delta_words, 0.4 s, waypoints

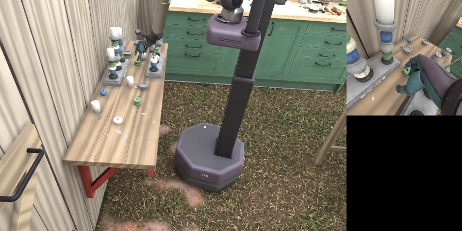R -187 728 1453, -38 91 -14, -33 1 94, 37, tips 15 11 124, 15 82 125, 6 43 75, -10 40 66, -21 39 59. Base. Camera 1625, 4 64 77, 100 -6 0

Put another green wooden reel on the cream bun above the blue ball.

R left 6 down 40 away 63 cw 10 open 1t500500500i500500500m500500500r500501500l500500500
